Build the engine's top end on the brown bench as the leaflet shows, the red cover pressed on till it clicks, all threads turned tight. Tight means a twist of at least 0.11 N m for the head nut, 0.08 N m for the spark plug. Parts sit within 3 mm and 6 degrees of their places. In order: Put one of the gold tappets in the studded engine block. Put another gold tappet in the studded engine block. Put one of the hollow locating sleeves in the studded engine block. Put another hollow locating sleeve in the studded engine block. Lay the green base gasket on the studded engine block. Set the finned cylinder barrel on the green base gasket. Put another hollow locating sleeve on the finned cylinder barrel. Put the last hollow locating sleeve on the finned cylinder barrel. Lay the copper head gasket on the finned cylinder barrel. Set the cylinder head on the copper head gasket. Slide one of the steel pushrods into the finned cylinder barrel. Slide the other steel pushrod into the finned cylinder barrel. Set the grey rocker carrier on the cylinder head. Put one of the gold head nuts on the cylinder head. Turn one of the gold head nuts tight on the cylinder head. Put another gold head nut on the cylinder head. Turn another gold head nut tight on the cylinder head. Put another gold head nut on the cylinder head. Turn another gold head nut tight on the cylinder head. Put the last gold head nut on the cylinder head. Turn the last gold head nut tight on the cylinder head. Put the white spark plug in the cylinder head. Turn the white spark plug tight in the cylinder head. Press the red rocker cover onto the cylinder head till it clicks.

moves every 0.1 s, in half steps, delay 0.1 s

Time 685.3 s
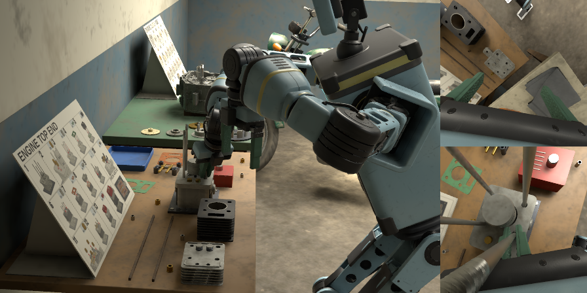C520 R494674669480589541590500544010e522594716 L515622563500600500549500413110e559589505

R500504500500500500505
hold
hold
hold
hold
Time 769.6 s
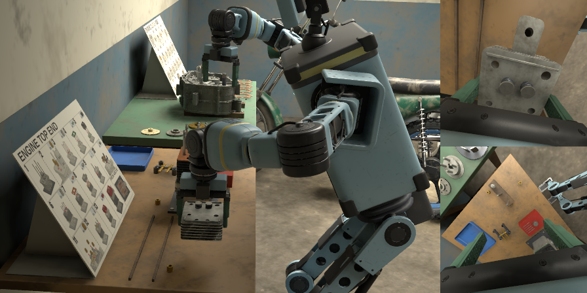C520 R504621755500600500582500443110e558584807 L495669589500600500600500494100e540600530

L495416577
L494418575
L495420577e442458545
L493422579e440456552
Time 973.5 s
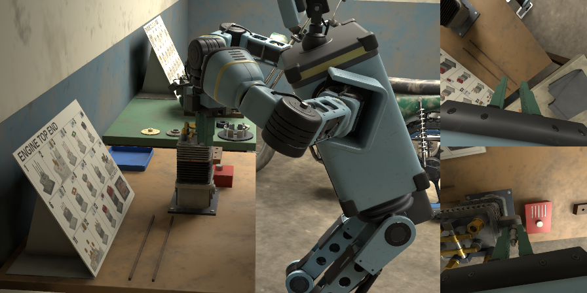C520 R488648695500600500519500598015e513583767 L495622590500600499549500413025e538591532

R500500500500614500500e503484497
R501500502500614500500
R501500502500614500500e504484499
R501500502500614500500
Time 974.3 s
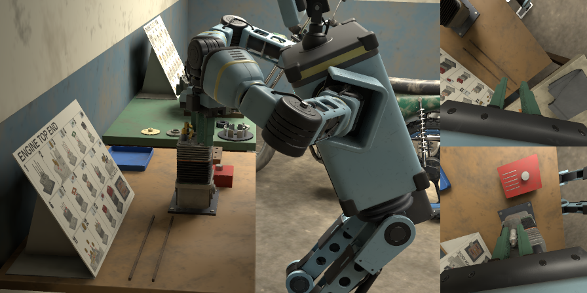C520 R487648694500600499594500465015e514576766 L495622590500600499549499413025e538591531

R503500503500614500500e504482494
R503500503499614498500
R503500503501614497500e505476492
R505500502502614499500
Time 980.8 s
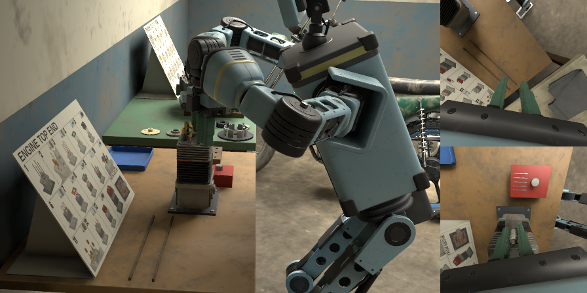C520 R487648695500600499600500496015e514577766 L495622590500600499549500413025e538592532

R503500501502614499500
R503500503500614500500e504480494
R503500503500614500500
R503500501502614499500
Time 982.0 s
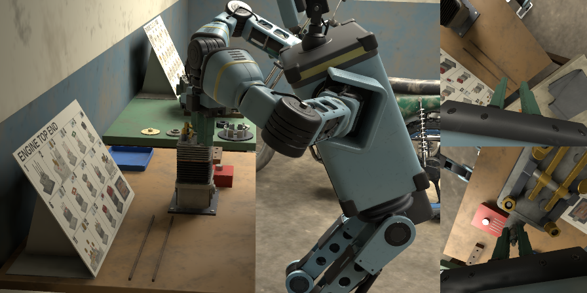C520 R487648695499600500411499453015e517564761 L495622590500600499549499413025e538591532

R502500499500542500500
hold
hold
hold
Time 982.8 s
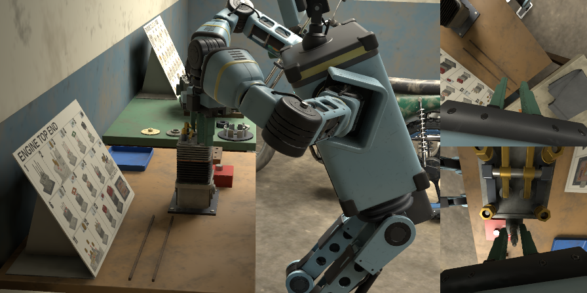C520 R488648695499600500402499481024e518562759 L495622590500600499549500413025e538591532

R500500500500472500500
R500500500500426500500
R500500500500396500500e495522515
R498500501500388500500
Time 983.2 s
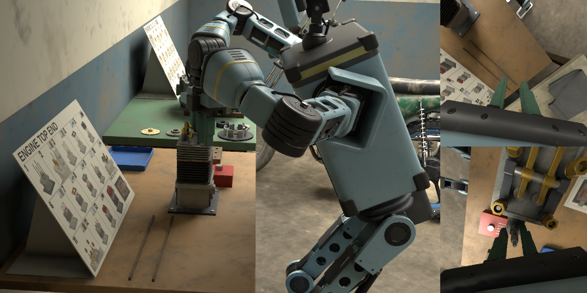C520 R488648695499600499422499438024e517565761 L495622590500600499549500413025e538591532

R500500500502386499500
R500500500502386499500e494520507
R500500500500386500500
R500500500500386500500
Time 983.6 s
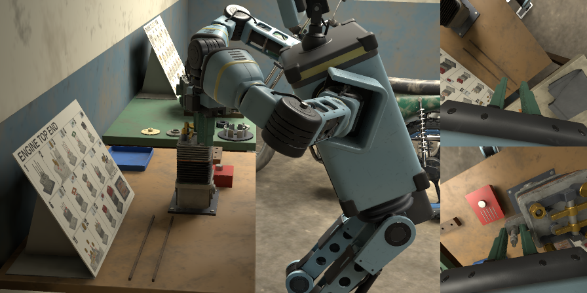C520 R488648695500600500497500400024e515570764 L495622590500600499549500413025e538592532

R501502502500386500500e496518506
R500502500500386500500
R500500500500386500500
R500500500502388499500e495518504
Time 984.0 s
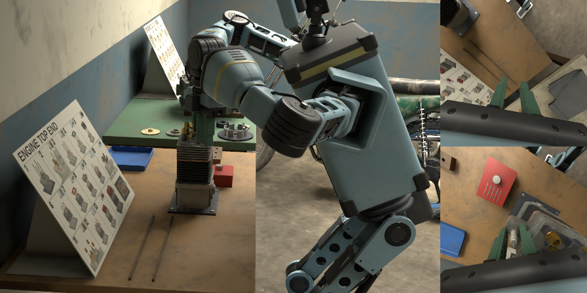C520 R488648695500600499575500434024e514575766 L495622590500600499549500413025e538592532

R498500501502388499500
R499500498500386500500e497514503
R500500500500386500500
R500500500500386500500e499510503
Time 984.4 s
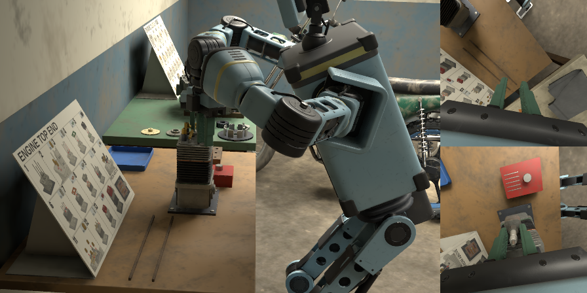C520 R488648695500600500599500514024e513579767 L495622590500600499549500413025e538591532

R500500500500386500500
R500500500500386500500
R500500500500386500500e497514503
R500502500500386500500
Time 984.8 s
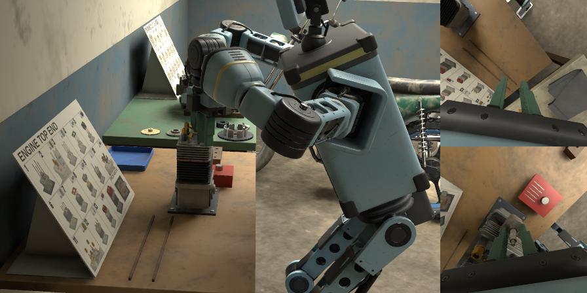C520 R488648695500600500553500585024e513582767 L495622590500600499549500413025e538592532

R500500500500386500500e498508501
R501504502502386499500
R500498500500386500500e498510501
R500500500500386500500
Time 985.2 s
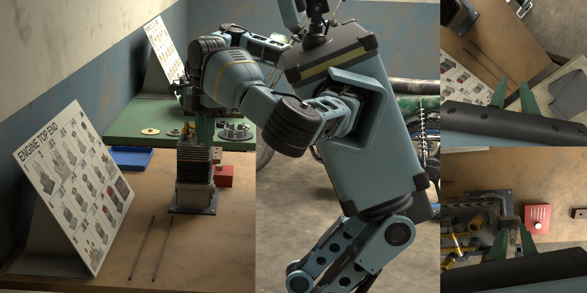C520 R488648695500600500469500595024e512585768 L495622590500600499549500413025e538592532

R500500500500412500500
R500500500500460500500e500500500
hold
hold
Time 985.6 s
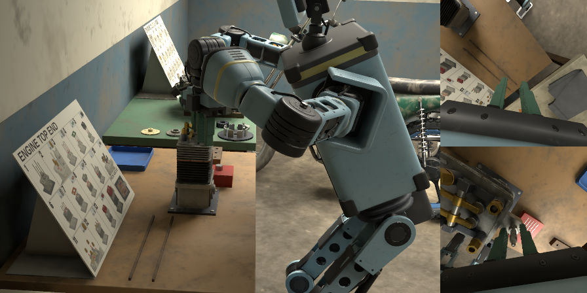C520 R488648695500600500434500575024e512585768 L495622590500600499549500413025e538591532

R500502500500500500500
R500500500
hold
R500500500500500500476
hold
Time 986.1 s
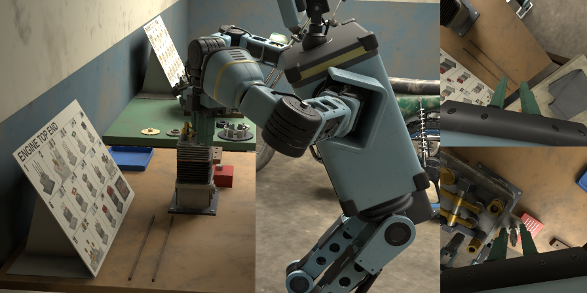C520 R488648695500600500434500575017e512586768 L495622590500600499549500413025e538591532

R500500500
hold
R500500500500526500500
R500500500500572500500
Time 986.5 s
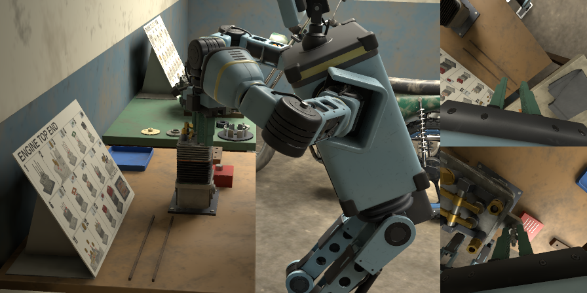C520 R488648695500600500440500580015e512586768 L495622590500600499549500413025e538591532

R500500500500604500500e501486497
R500500500500612500500
R500500500500614500500
R500500500500614500500e502488499
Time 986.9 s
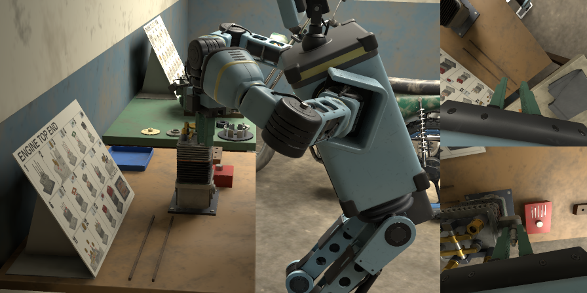C520 R488649695500600500519500598015e513584767 L495622590500600499549500413025e538592532

R500500500500614500500
R501500502500614500500e504482499 Le501498502
R501500502500614500500
R501500502501614502500e504484499
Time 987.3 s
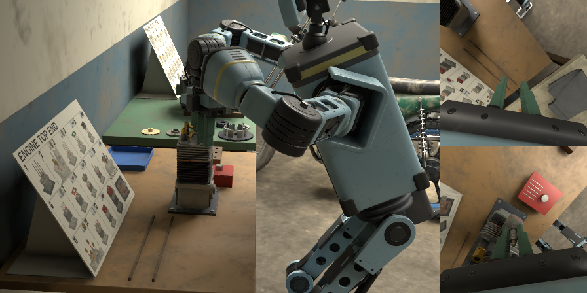C520 R488649695500600500587500549015e513580767 L495622590500600499549499413025e538591531

R501500502500614500500
R501500502500614500500e502484495
R501500504500614500500
R503500503500614500500e504480494
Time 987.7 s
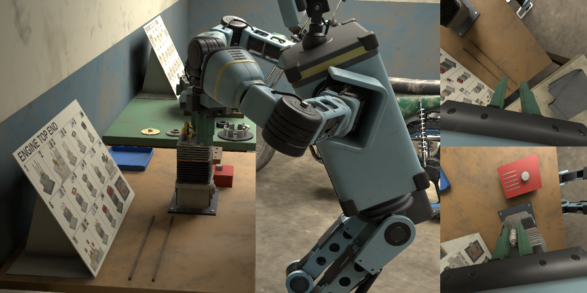C520 R487649694499600499593500464015e514577766 L495622590500600499549500413025e538591531

R503500503502614499500
R503500503501612497500e504480494
R503500503499614498500
R503500503500614500500e505478490
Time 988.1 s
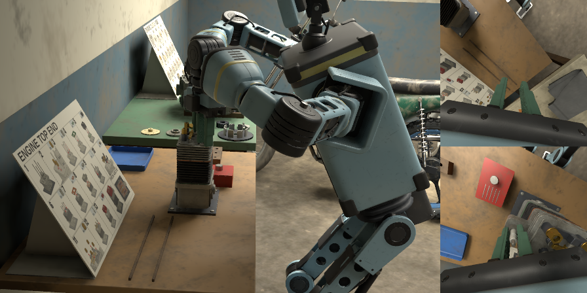C520 R487649695500600499533500406015e515573765 L495622590500600499549500413025e538591532

R504500500502614499500
R504500500500614500500e505478492
R504500500500614500500
R504500500499614498500e506476487
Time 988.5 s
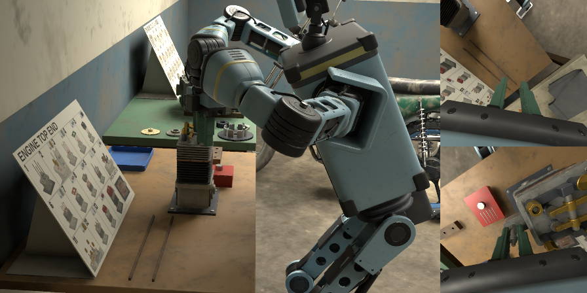C520 R487649695499600500449500414015e516568763 L495622590500600499549500413025e538591532

R504498500499614498500
R504498500500614500500e507474485
R504498499500588500500
R502498499499540498500
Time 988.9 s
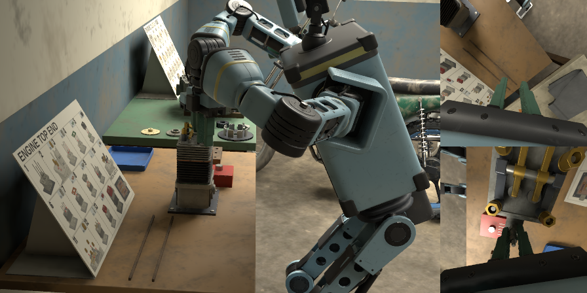C520 R487649695499600500403499477015e517563760 L495622590500600499549500413025e538591532

hold
R502498499500500500500
hold
hold
R502498499500500500510
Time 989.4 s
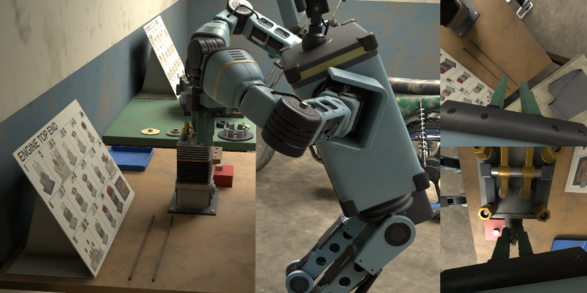C520 R487649695500600500402500481015e517563760 L495622590500600499549499413025e538591532

R502498499500500500509
hold
hold
R500502500500474500500
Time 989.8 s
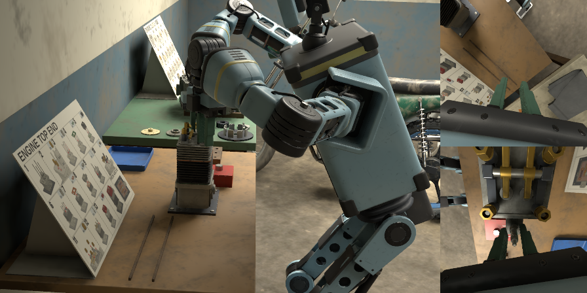C520 R488648695500600500402500481024e517563760 L495622590500600499549500413025e538591532

R500502500500428500500e496514508
R500500500500396500500
R500498500500386500500e494522513
R500500500500386500500
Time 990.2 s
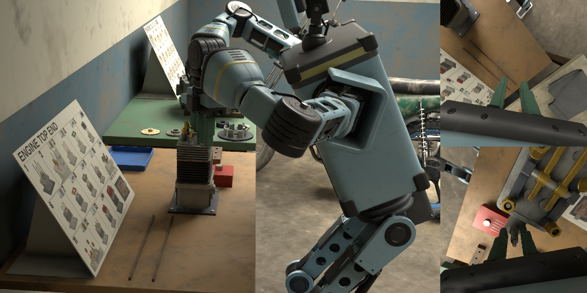C520 R488648695499600500437499422024e516567762 L495622590500600499549500413025e538591532

R500502500502386499500e493524511
R500502500502386499500
R500498500500386500500e496518508
R500500500500386500500
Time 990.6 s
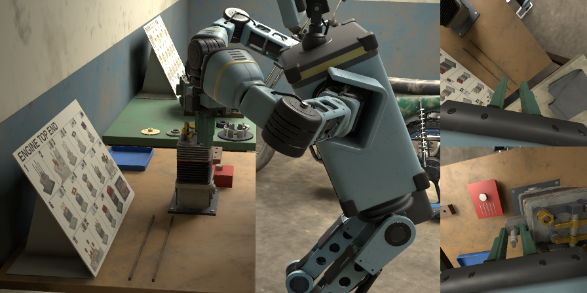C520 R488648695500600500519500402024e515572765 L495622590500600499549500413025e538591532

R500500500500388500500e496518508
R500500500500386500500
R498500501502386499500e498512505
R500502500502386499500
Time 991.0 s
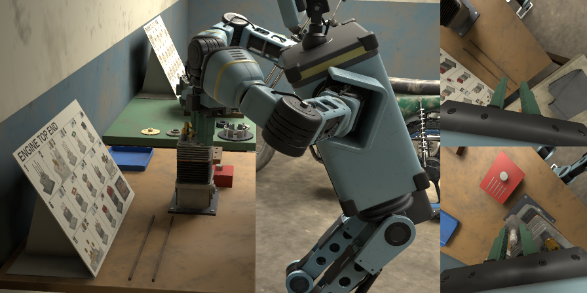C520 R488649695500600500587500451024e514576766 L495622590500600499549499413025e538591532

R499500498500386500500
R500500500500386500500e496516501
R500500500500386500500
R500500500500386500500e499508503
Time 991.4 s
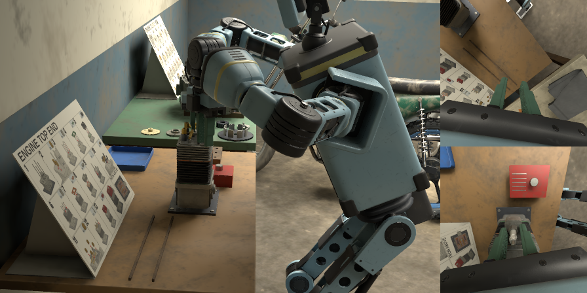C520 R488648695500600500593500536024e513580767 L495622590500600499549500413025e538591532

R500500500500386500500
R500500500500386500500
R500502500500386500500e497516503
R500500500500386500500
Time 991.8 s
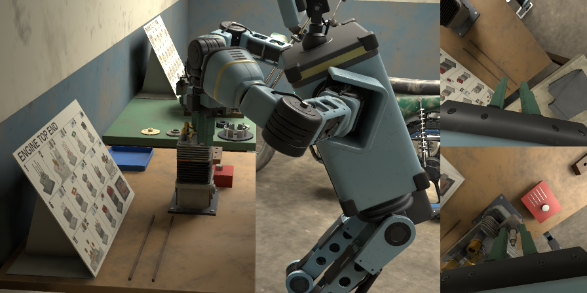C520 R488649695500600499533500594024e513583768 L495622590500600499549499413025e538591532

R500498500500388500500e498510501
R500500500500386500500
R500500500500386500500e498510501
R500500500500412500500
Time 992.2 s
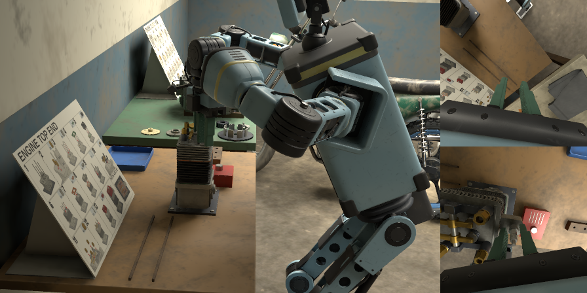C520 R488649695500600500449500586024e512586768 L495622590500600499549500413025e538592532

R500500500500458500500
hold
hold
R500500500500502500476
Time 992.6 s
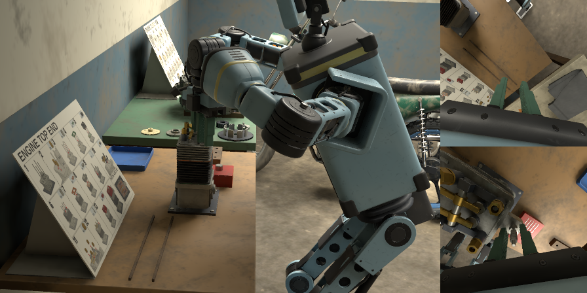C520 R488648695500600500434500575024e512586768 L495622590500600499549500413025e538592532

hold
hold
hold
R500500500500508500500
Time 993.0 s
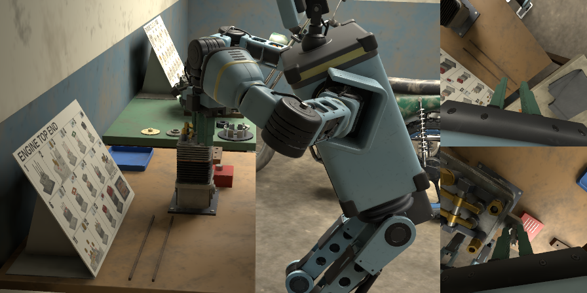C520 R488649695500600500434500575015e512586768 L495622590500600499549500413025e538592532

R500500500500548500500e502488499
R500500500500590500500
R500500500501608502500
R500500500500612500500e501486497
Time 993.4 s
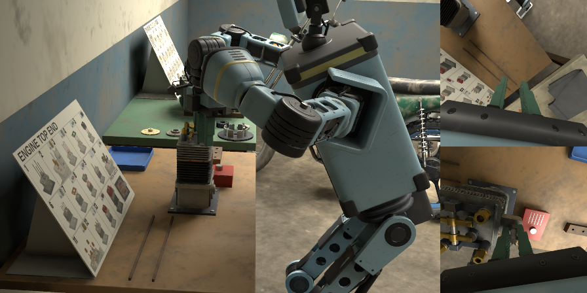C520 R488649695500600500486500599015e512585768 L495622590500600499549500413025e538592532

R500500500500614500500
R500500500500614500500
R501500502500614500500e503484497
R501500502500614500500
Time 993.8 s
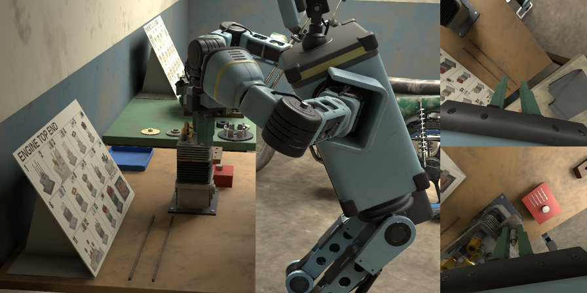C520 R488649695500600499566501575015e513581767 L495622590500600499549499413025e538591532

R501500502500612500500
R501500502500612500500e502484495
R501500502500614500500
R501500502500614500500e504480494
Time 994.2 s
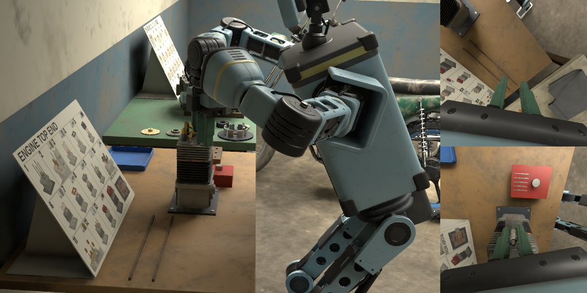C520 R487649695500600499600500498015e513578766 L495622590500600499549500413025e538591531

R503500501500614500500
R503500501502614499500
R503500501500612500500e503484497
R503500501500612500500
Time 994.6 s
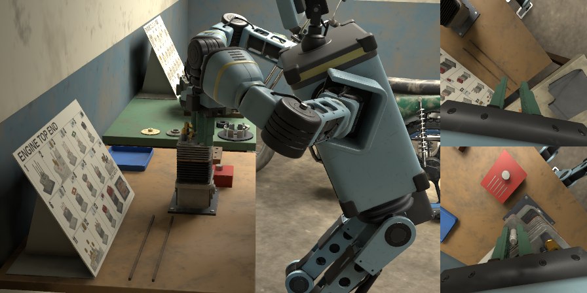C520 R487649695499600499563500422015e514575765 L495622590500600499549500413025e538591532

R503500501499614498500e505476490
R503498501499614498500
R503498501500614500500
R503498501500606500500e505478492
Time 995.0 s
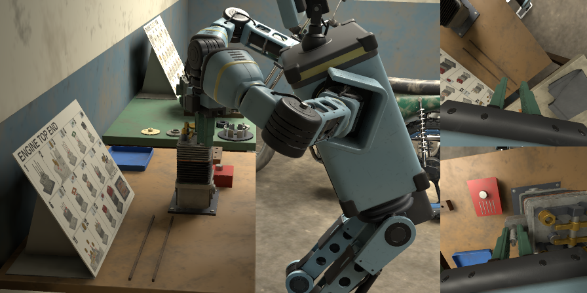C520 R487649695499600500481500402015e515570764 L495622590500600499549500413025e538592532

R503498501499564498500
R503498501499522498500
hold
hold
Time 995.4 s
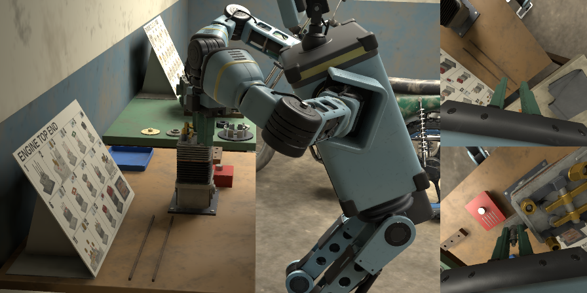C520 R487649695500600499455499411015e516569763 L495622590500600499549500413025e538591532

R503498501500502500510
R503498501500502500509
hold
hold
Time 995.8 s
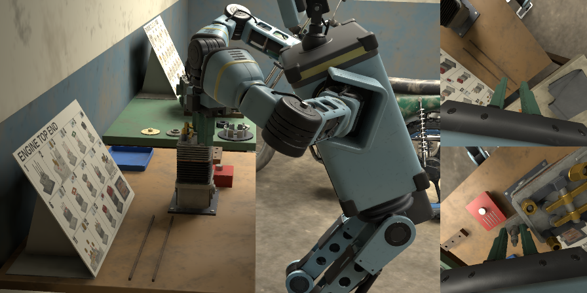C520 R488648695500600499454499411024e516568763 L495622590500600499549500413025e538591532

hold
hold
R500460500
R501420502500500500518
R509412512
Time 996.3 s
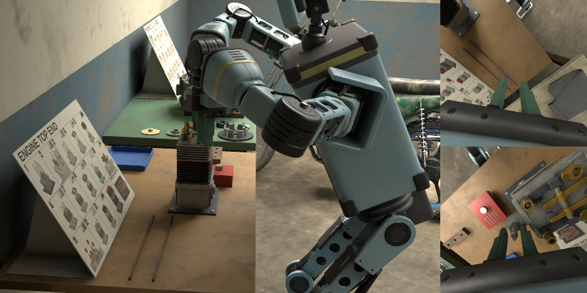C520 R488639695500600499454499411034e518565764 L495622590500600499549500413025e538591532

R518430521502498499500e532466522
R526466529502496499500
R530506534500494500500
R533554543500492500500
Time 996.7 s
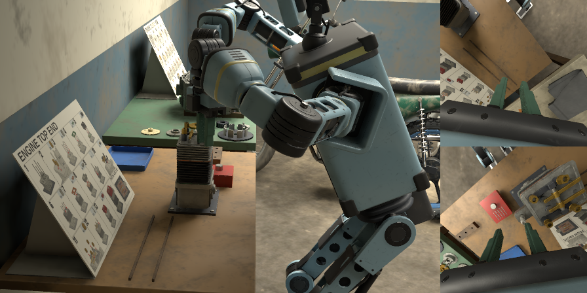C520 R493631701499600500457500410042e524561771 L495622590500600499549500413025e538591532

R537588548500492500500
R538606545500492500500e505546541
R535610542500492500500e502548533
R534612539500492500500e499548526
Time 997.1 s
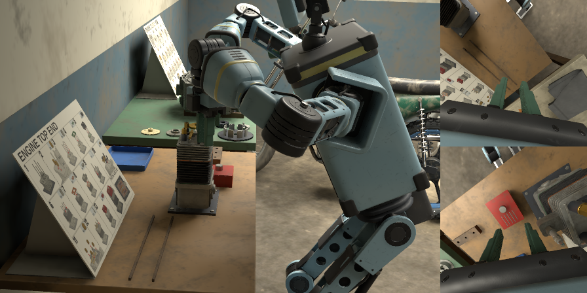C520 R501654711499600500463500407042e525571780 L495622590500600499549500413025e538591532

R530608534500492500500
R518594521
R505576509
R501544502e488536502
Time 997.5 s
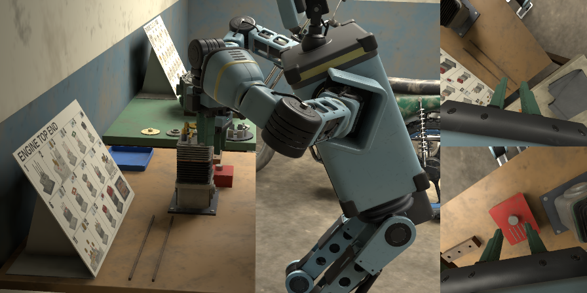C520 R505675716499600500466500406042e523583782 L495622590500600499549500413025e538592532

hold
R500500500500500500500
hold
R500502500
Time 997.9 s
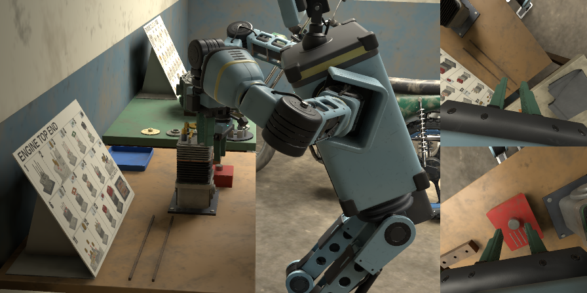C520 R505677716500600500466500406042e522585783 L495622590500600499549499413025e538591532

R499520498
R499540498e491538499
R500546500e493548503
R498540501e494536500
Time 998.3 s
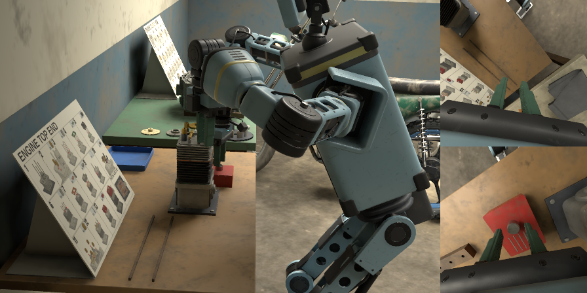C520 R505684716500600500466500406042e521592782 L495622590500600499549500413025e538592532

R498522501e497520499
hold
R502502499
hold
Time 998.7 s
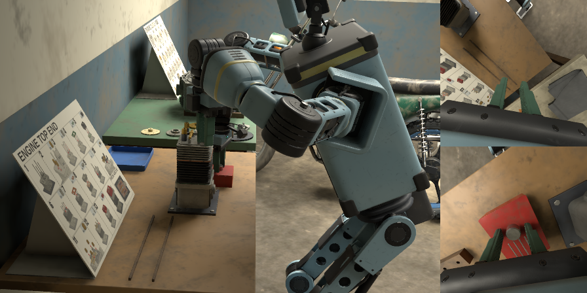C520 R505687716500600500466500406042e520594782 L495622590500600499549499413025e538591532

hold
R500500500500498500460
R500500500500498500460
R500500500500500500460
hold
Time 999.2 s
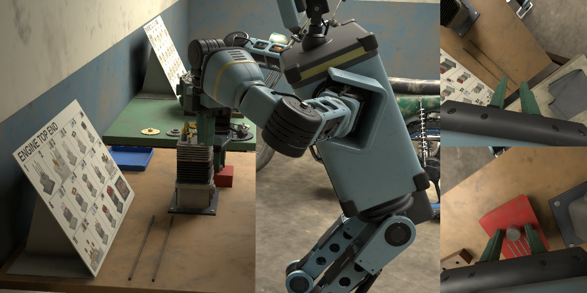C520 R505687716500600500467500406042e520594782 L495622590500600499549500413025e538591532

hold
R500500500500500500463
hold
hold
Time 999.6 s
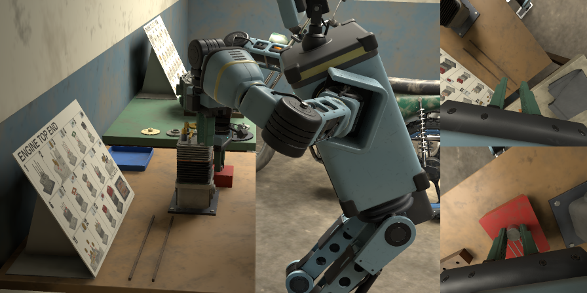C520 R505687716500600500467500406025e520594782 L495622590500600499549500413025e538591532

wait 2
R500462500
R500422500
R500398500e523442515
R500388500e528434511
